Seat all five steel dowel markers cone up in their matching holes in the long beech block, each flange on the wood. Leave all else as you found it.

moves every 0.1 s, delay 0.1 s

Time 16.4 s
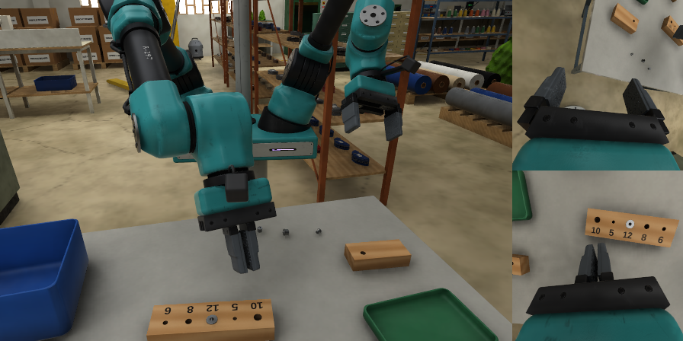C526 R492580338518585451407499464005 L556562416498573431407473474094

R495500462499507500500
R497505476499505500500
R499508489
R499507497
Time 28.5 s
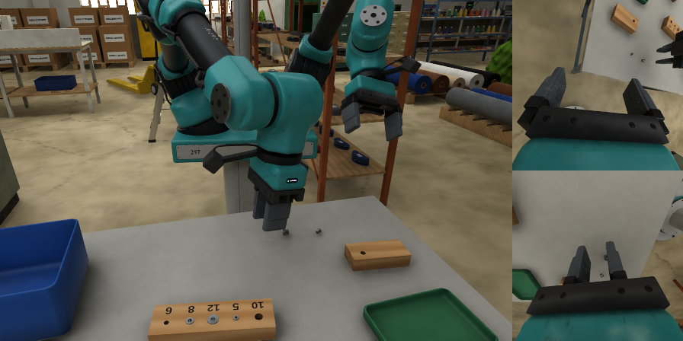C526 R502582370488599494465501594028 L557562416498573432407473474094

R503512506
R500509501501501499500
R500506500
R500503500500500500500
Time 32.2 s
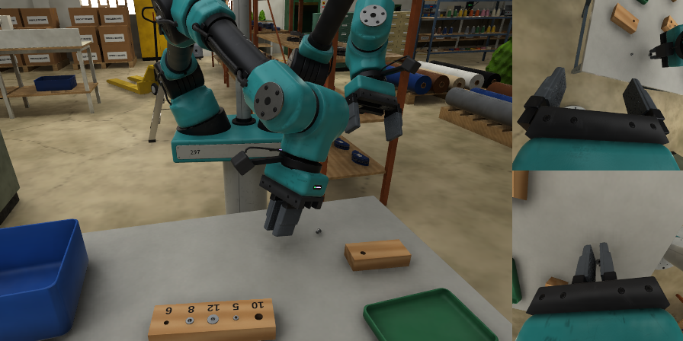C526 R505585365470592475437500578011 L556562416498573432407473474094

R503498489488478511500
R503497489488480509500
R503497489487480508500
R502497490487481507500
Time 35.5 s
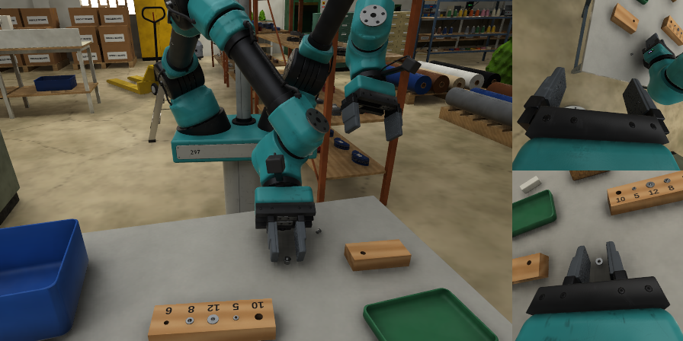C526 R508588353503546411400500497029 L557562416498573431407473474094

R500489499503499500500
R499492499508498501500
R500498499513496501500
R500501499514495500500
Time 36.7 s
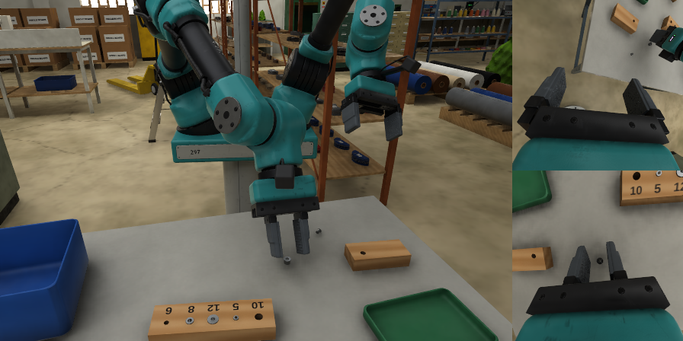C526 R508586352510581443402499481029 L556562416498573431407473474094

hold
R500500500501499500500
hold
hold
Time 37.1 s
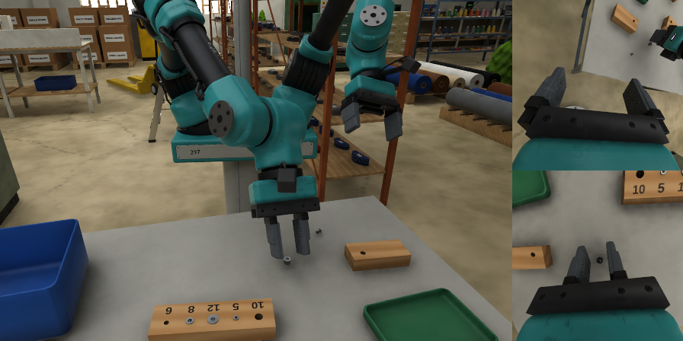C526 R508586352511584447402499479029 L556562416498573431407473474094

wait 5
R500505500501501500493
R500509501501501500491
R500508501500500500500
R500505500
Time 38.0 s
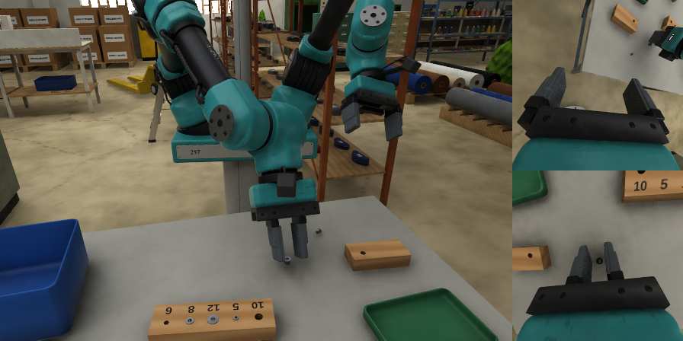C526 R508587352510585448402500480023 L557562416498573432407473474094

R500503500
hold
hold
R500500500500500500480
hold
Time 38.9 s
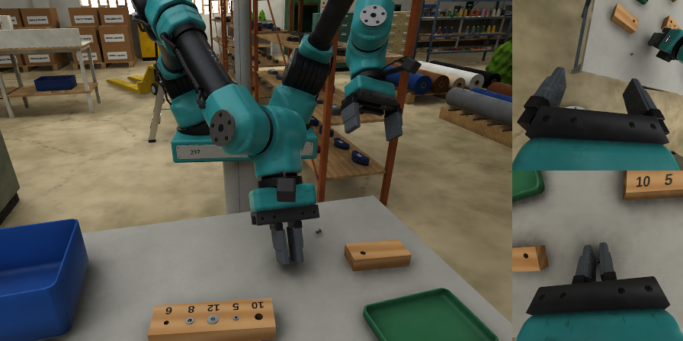C526 R508589352511585448402500479010 L556562416498573431407473474094

R500493500
R499486498
R496482489
R492483477
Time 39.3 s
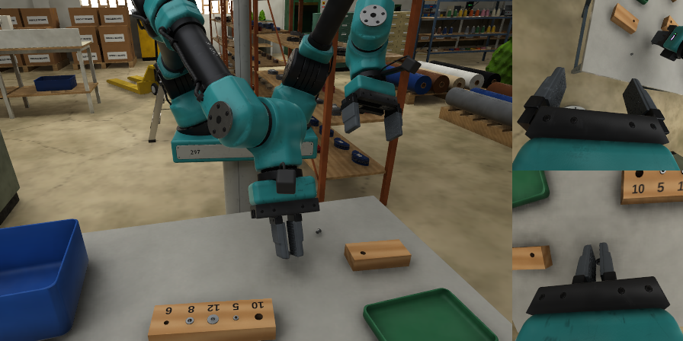C526 R508585351511585448402499479010 L556562416498573431407473474094

R487487465
R484493458
R484496455
R485497458499501500500
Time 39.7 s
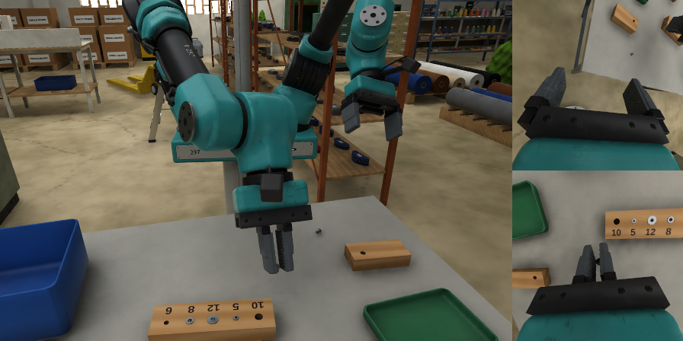C526 R502580335511585448402500479010 L556562416498573431407473474094

R487499465
R490501473
R495505485
R498508494
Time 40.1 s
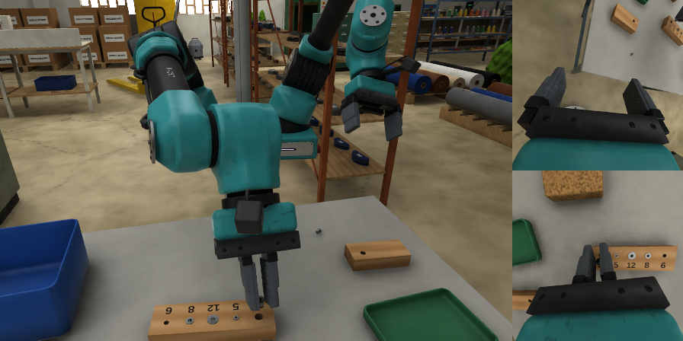C526 R497580321510585448402500480010 L556562416498573431407473474094

R500507499
R500506500
hold
hold
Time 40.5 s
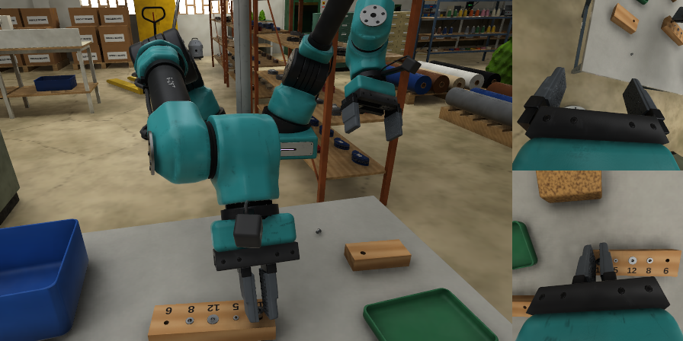C526 R497583321510584447402499480010 L556562416498573431407473474094

R500500500
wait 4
R500500500499499500500
R501501501498498500500
R501501501498498500500
R500501500
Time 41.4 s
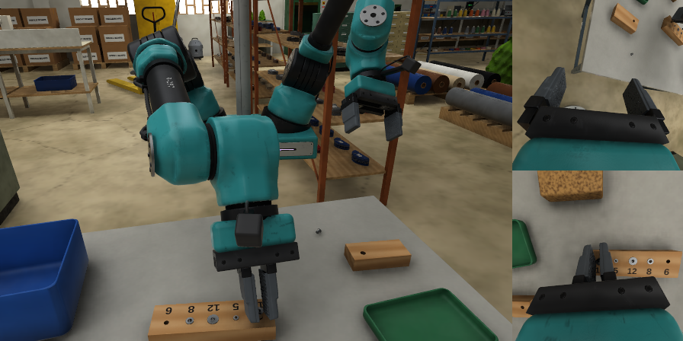C526 R497583321511584446402499479010 L556562416498573431407473474094

R499501500
R500502500
hold
R500502499
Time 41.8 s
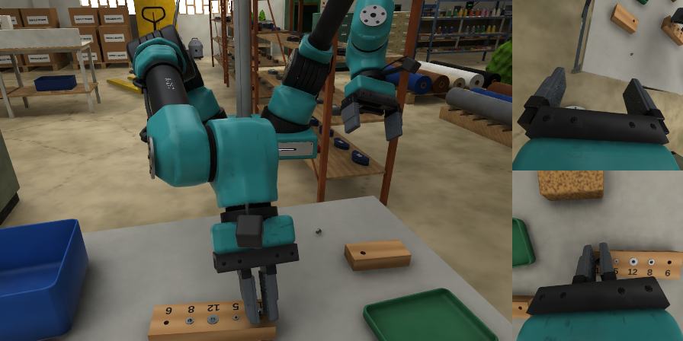C526 R497584321511583446402499478010 L556562416498573431407473474094

R500502500
R500502500
hold
hold
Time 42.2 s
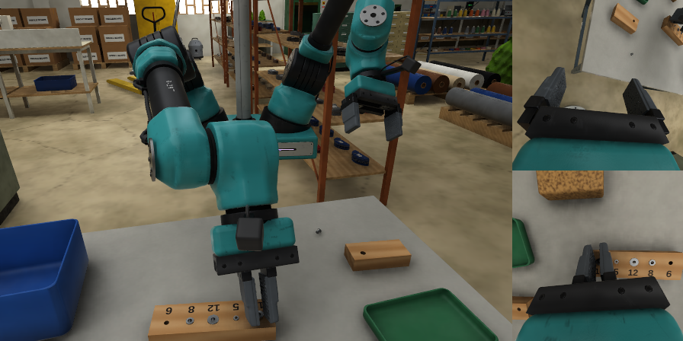C526 R497584321511583446402499478010 L556562416498573432407473474094

R500501500500500500510
R500501500500500500508
hold
hold
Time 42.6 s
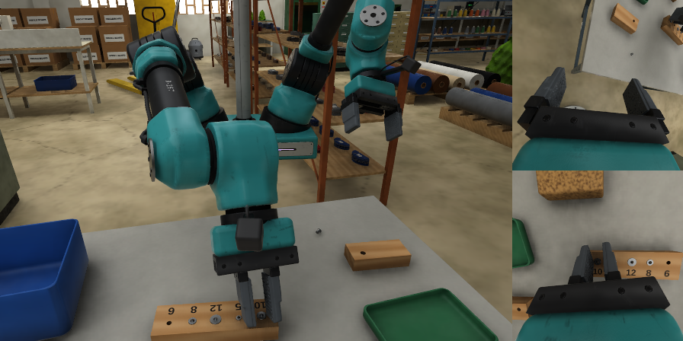C526 R497585321511583446402499478018 L556562416498573431407473474094

hold
hold
R501493502501498501506
R504487505501494503500
R511488515503484509500
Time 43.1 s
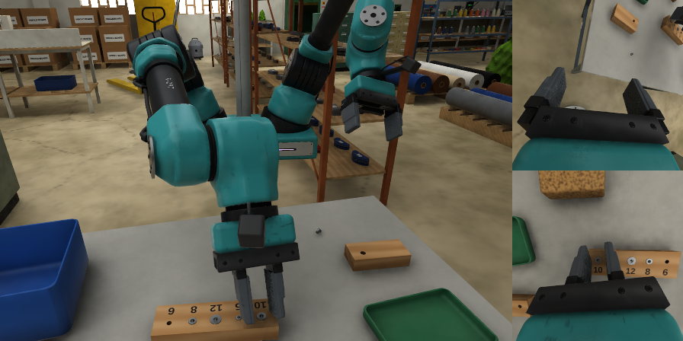C526 R498583322512584447403498475024 L556562416498573431407473474094

R518494527505473515500
R523498535506466518500
R523501537506463518500
R523503538507461517500
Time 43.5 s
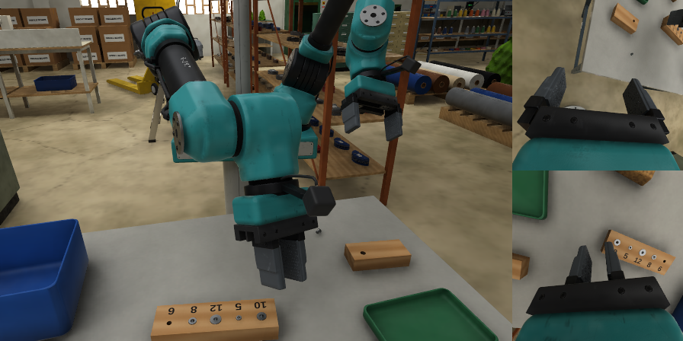C526 R504580332512589456420483443024 L557562416498573432407473474094

R522502539507459517500
R521502540507459515500
R521502541508459513500
R519502540508459512500
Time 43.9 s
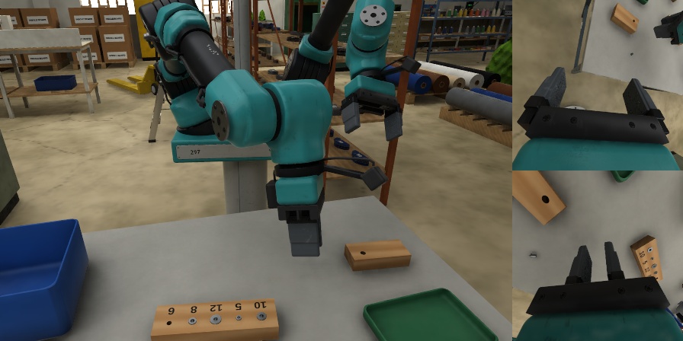C526 R515581351510596474480477405024 L557562416498573432407473474094

R519502540508458511500
R518501540508458509500
R516502538509460508500
R514504535508463506500
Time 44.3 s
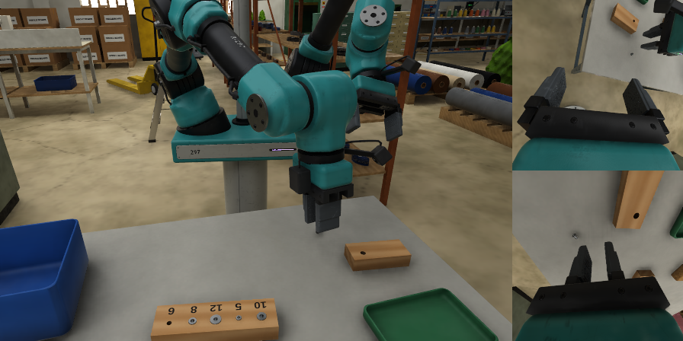C526 R523582369505599491544490411024 L556562416498573432407473474094

R510508528507471504500
R505511516505483502500
R503513505502495501500
R500510500
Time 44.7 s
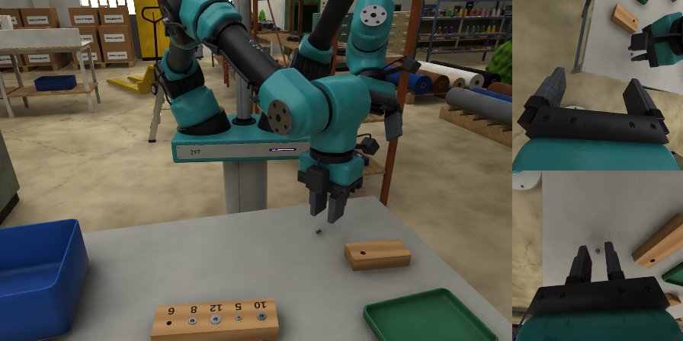C526 R527586379501600501573500432024 L556562416498573432407473474094

R500506500500500500500
hold
hold
hold
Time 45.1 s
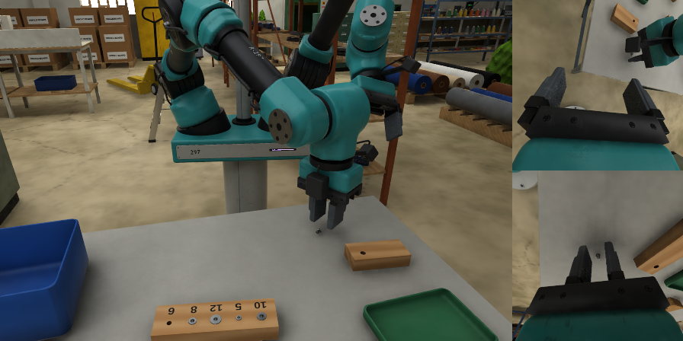C526 R527588379501600501573500432024 L557562416498573431407473474094

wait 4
R500503500500502500497
R500506500500503500500
R500507500500504500497
R499507501500504500500
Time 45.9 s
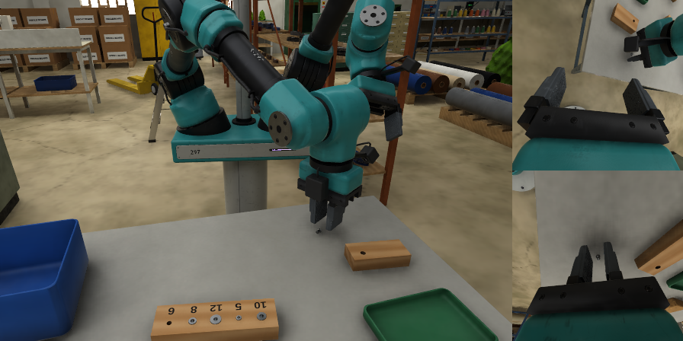C526 R527590379501600501571500430021 L557562416498573431407473474094

R499506501
R500505500500501500500
hold
hold
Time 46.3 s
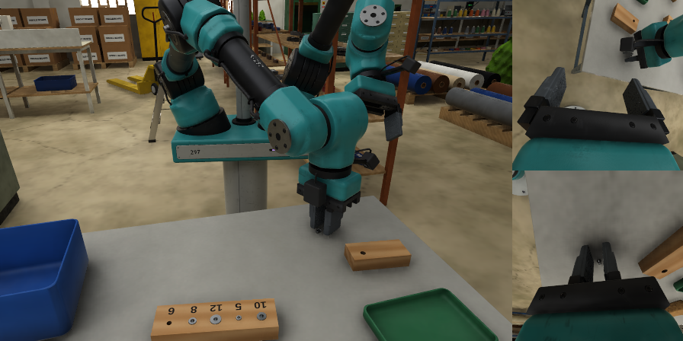C526 R527592379501600501569500427018 L556562416498573431407473474094

R500500500500500500497
R500500500
R500500500500500500497
hold
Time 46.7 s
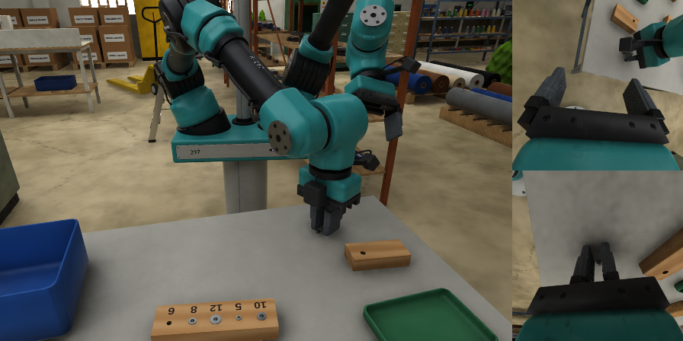C526 R527593379501600501568500427015 L556562416498573431407473474094

R500500500500500500497
hold
R500500500500500500497
hold
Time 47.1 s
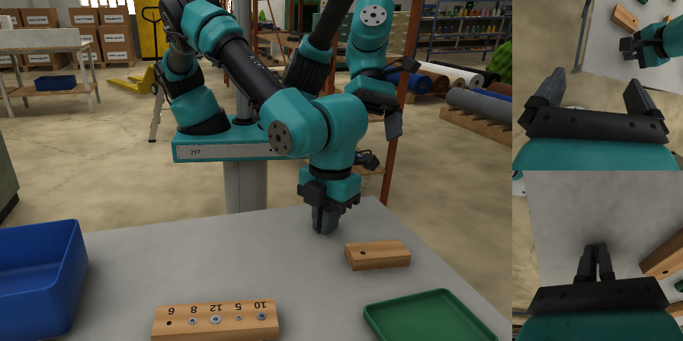C526 R527593379501600501568500427008 L556562416498573431407473474094

hold
hold
R500491500
R500481499499501500500
R499475496497510503500
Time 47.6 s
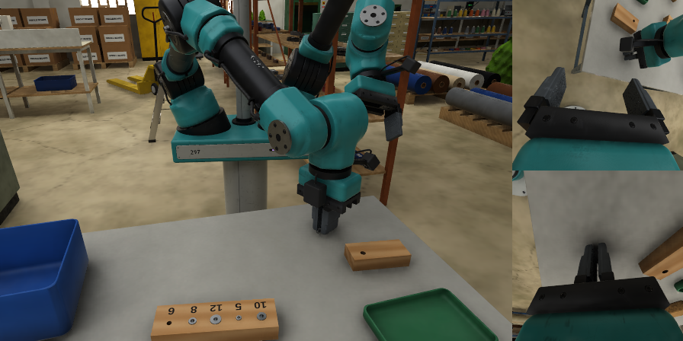C526 R527592379501600501568500427007 L557562416498573432407473474094

R498475493495520506500
R496482489490529508500
R494493485486536509500
R494499484483539508500
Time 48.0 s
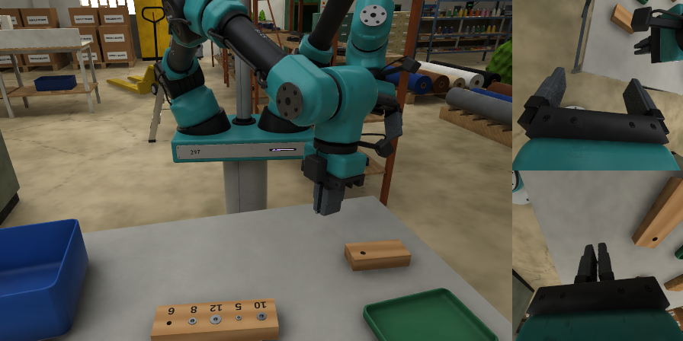C526 R526582376495600495552498414007 L557562416498573431407473474094

R493500483481539505500
R491500484478538502500
R491499484476536500500
R490498484474535497500
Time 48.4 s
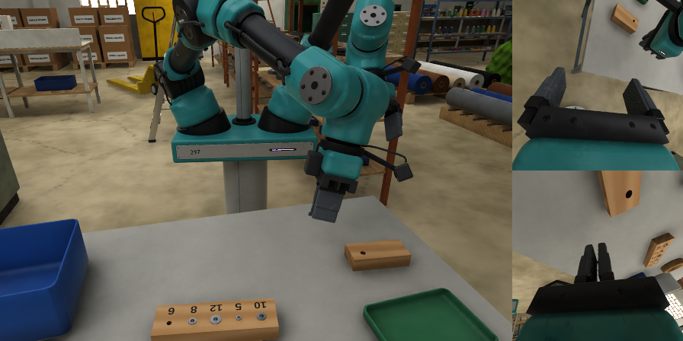C526 R522581368475594474490471405007 L556562416498573432407473474094

R490498484473534494500
R490497486472531490500
R490497487472528488500
R489495488472525486500
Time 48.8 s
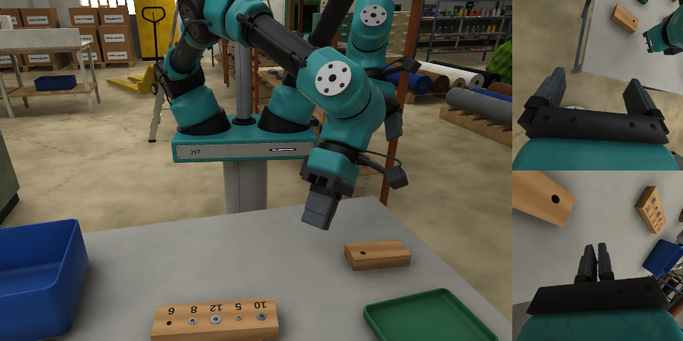C526 R518580361465582454444443441007 L557562416498573432407473474094

R489496489472524484500
R489496491473521481500
R490497492474518480500
R489497492474517478500
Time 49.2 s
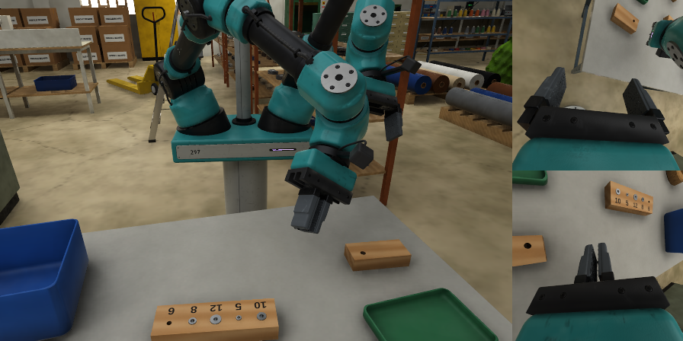C526 R513578356464567435416446490007 L557562416498573432407473474094

R490500493476515477500
R489501494478512476500
R491511495482509479500
R493521496487506484500
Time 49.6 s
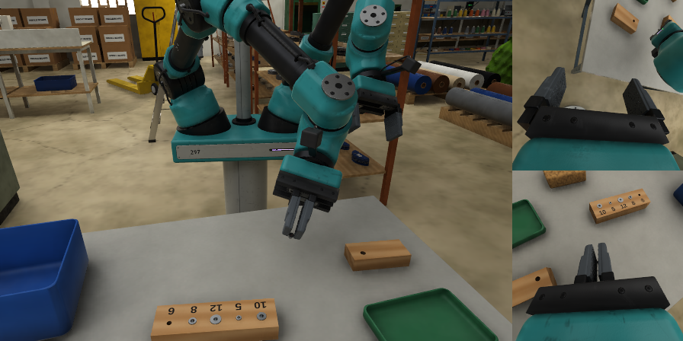C526 R509577354468554422405476522007 L557562416498573431407473474094

R497523498493504491500
R499517500
R500513501
R500508500
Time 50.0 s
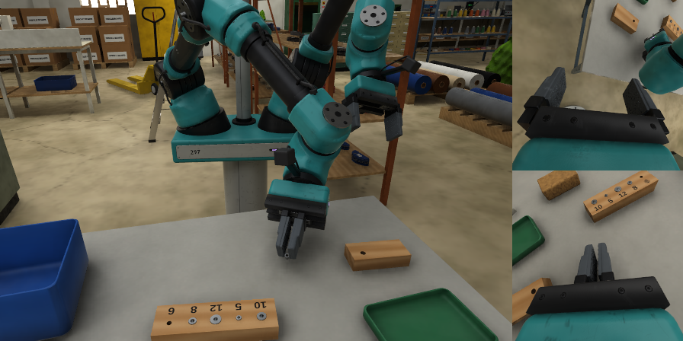C526 R507585352472547416405500531007 L557562416498573431407473474094

hold
R501502501
R501502502
hold
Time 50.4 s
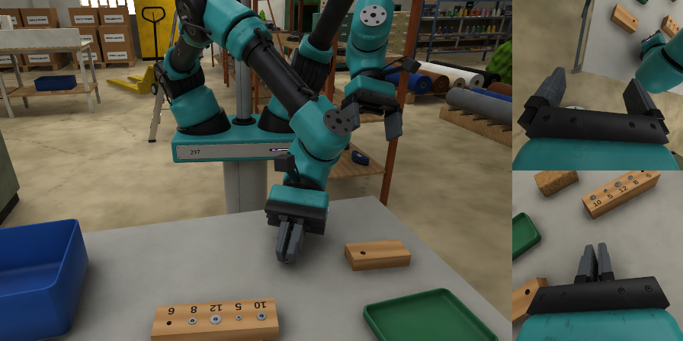C526 R507587352472546416405499532007 L556562416498573431407473474094

R500502502
hold
hold
R501502501
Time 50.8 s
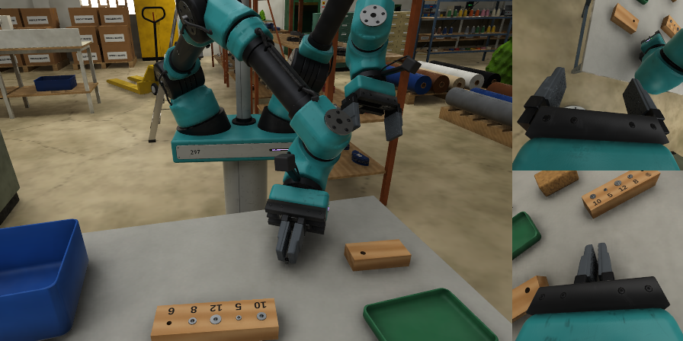C526 R507587353472546416405500532007 L557562416498573431407473474094

hold
hold
R500501501
R500501501500500500518
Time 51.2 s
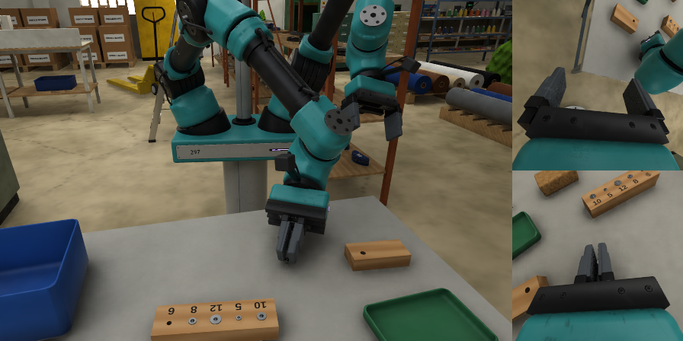C526 R507587353472546416405499532007 L556562416498573431407473474094

hold
hold
hold
hold
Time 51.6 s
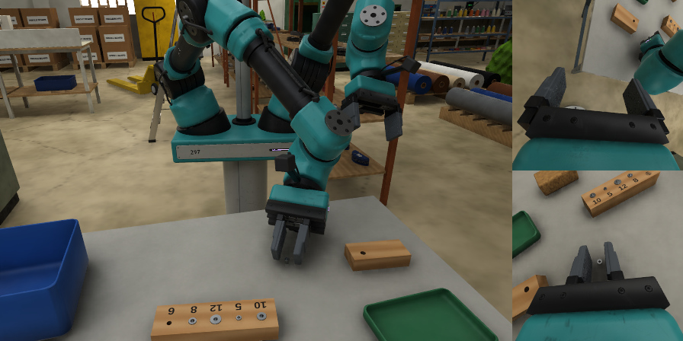C526 R507588353472546416405500532025 L557562416498573431407473474094

hold
R500494500501499499500
R500489500503497499500
R500491499508495498500
R500497498512492497500
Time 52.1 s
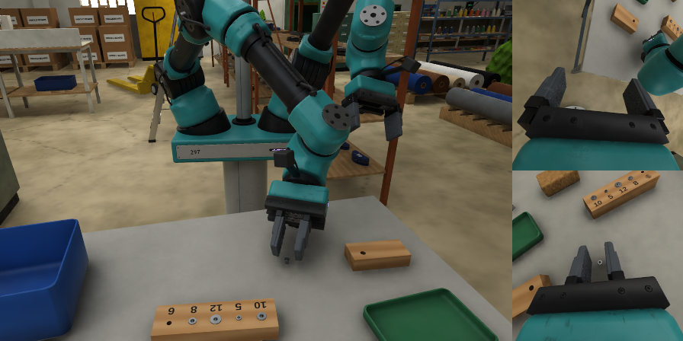C526 R507586353473547416405500531025 L556562416498573431407473474094

R500501498515490496500
R500502498516489496500
R501502498517488497500
R501501498516488498500
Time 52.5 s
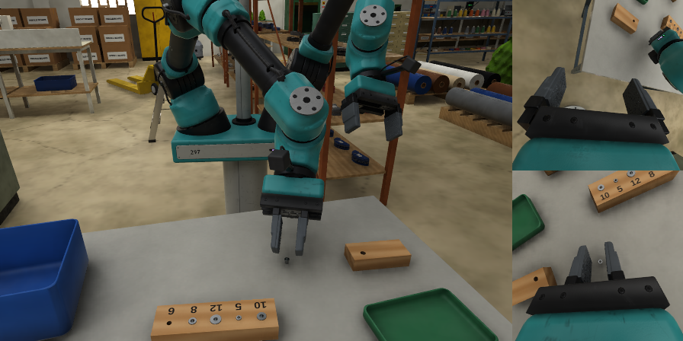C526 R507585352487566426401499516025 L556562416498573431407473474094

R501501497515490498500
R501501498513492498500
R501501499509494499500
R500501499505495499500
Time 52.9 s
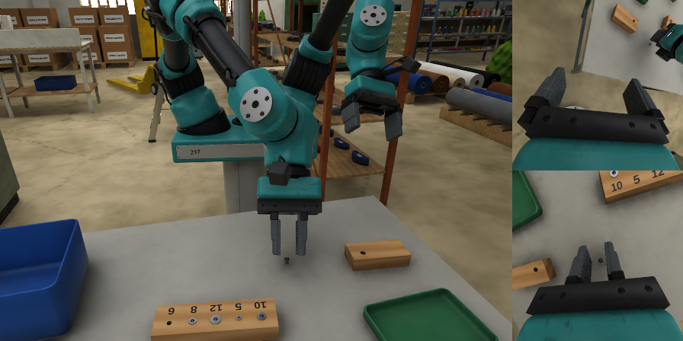C526 R508586352498581441400499502025 L556562416498573431407473474094

R500502500503497499500
R500501500502499500500
hold
R500500500
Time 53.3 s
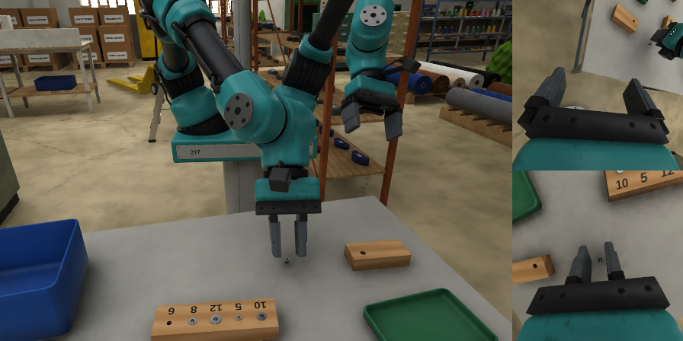C526 R508586352501584446400500497025 L556562416498573431407473474094

hold
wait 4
R500504500500500500493
R499508501500500500491
R499509501
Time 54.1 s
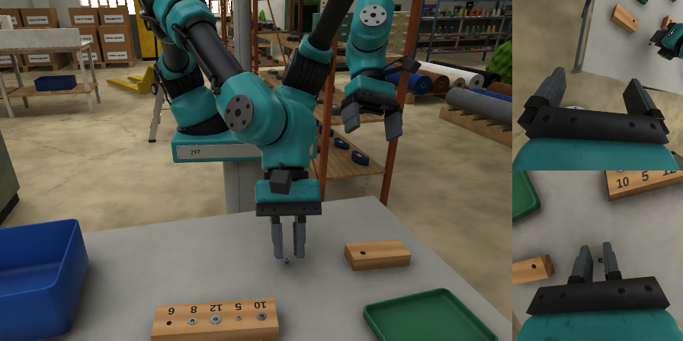C526 R508587352501584446400500497016 L556562416498573432407473474094

R500506500
hold
hold
R500500500500500500484
